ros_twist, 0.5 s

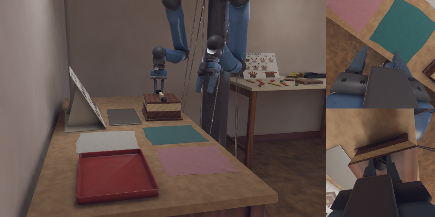R 229 -186 120, 1 0 -100, -66 75 -1, 28. L 439 250 209, 44 4 -90, -22 -96 -15, 64. Base. Camera 1623 965 460, -76 -61 -24, -63 78 1

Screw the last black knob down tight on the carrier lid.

right_twist: {linear: {x: 0.000, y: 0.000, z: -0.002}, angular: {x: 0.00, y: 0.00, z: 0.00}}
right_gripper: {position: 0.044}
left_twist: {linear: {x: 0.000, y: 0.000, z: 0.000}, angular: {x: 0.00, y: 0.00, z: 0.00}}
left_gripper: {position: 0.064}
cmd_vel: {linear: {x: 0.000, y: 0.000}, angular: {z: 0.000}}
